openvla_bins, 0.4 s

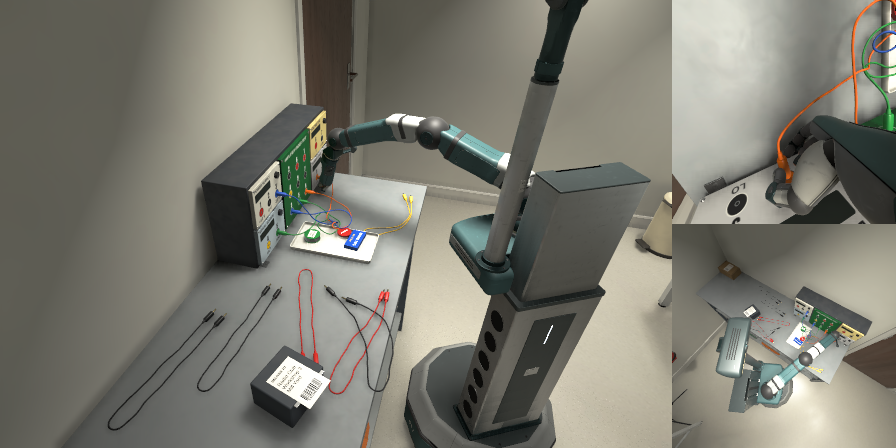R -58 -181 1654, -33 2 94, -11 99 -7, 10, tips 18 29 106, 17 65 108, 7 44 70. Base. Camera 857, 0 -81 -58

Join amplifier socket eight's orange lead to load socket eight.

139 130 126 128 128 128 26 128 128 128 128 128 128 128 127 129 128 128 128
